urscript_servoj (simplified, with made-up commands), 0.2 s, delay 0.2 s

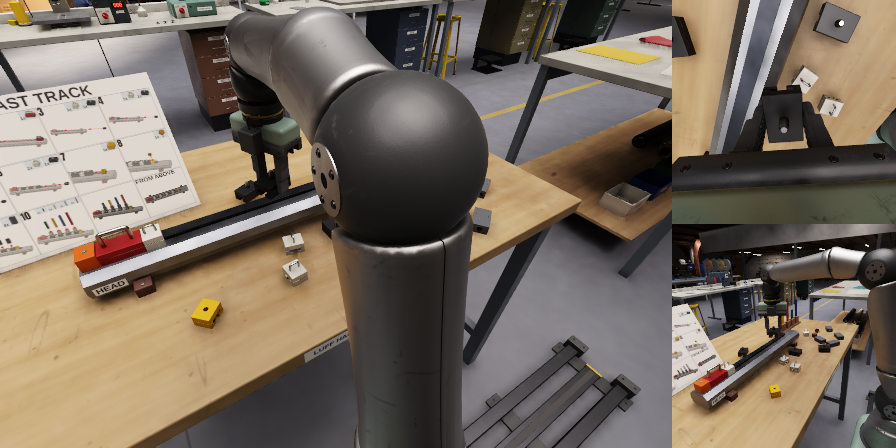R joints 4 9 -1 88 1 83 57, 498 -39 997, 0 1 -100, -89 -46 0, 38. Torso joints 310. Base. Head -30 41. Camera 6 108 1330, 66 -37 -66, -49 -87 0
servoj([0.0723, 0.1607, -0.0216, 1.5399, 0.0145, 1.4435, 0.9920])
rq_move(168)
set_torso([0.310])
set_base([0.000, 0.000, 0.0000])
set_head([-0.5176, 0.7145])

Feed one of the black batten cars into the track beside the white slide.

servoj([0.2027, 0.2965, -0.1254, 1.3463, 0.0426, 1.4993, 0.9926])
rq_move(191)
